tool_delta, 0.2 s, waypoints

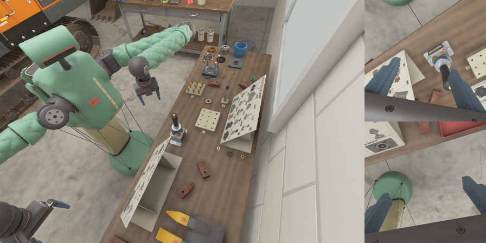R -500 625 19, 0 100 0, -42 0 -91, 110. L -217 636 574, 0 100 1, 92 -1 38, 75. Base. Camera 984, -7 83 56, 100 8 0

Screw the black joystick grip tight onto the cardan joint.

done
